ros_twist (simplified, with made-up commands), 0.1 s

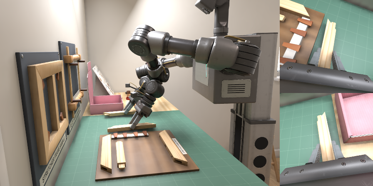R 515 -249 28, 63 14 -77, 21 -98 0, 35. L 469 9 29, 56 12 -82, 21 -98 0, 35. Base. Camera 434 1032 388, -1 -98 -19, -100 1 -3

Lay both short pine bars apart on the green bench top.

right_twist: {linear: {x: 0.002, y: 0.000, z: -0.030}, angular: {x: 0.00, y: 0.00, z: 0.00}}
right_gripper: {position: 0.000}
left_twist: {linear: {x: 0.006, y: 0.003, z: -0.023}, angular: {x: 0.00, y: 0.00, z: 0.00}}
left_gripper: {position: 0.000}
cmd_vel: {linear: {x: 0.000, y: 0.000}, angular: {z: 0.00}}
